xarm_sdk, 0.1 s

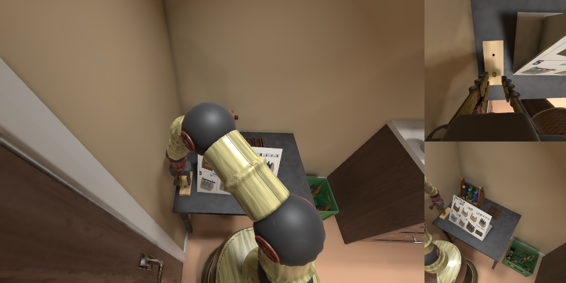R 488 250 856, -1 -1 -100, -20 -98 1, 32. Base. Camera 51 183 1763, 60 -11 -80, -18 -98 0
arm.set_servo_cartesian([488.2, 250.2, 855.9, 179.5, 0.3, -11.8])
arm.set_gripper_position(205)
base.move(0.0, 0.0, 0.0)

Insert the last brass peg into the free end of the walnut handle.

arm.set_servo_cartesian([488.2, 250.2, 846.0, 179.9, 0.2, -11.8])
